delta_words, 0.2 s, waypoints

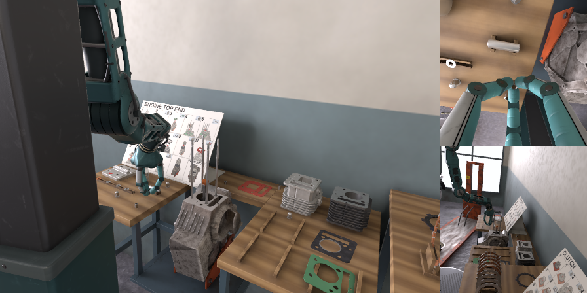R -219 441 835, 0 100 0, 64 0 -77, 5, tips 0 -10 153, 10 6 153, -10 6 153. Base. Camera 485, 1 32 95, 100 -4 0

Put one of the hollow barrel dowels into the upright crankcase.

R up 16 tipaway 0 close 5t500507497i491495495m509495495 B500500501
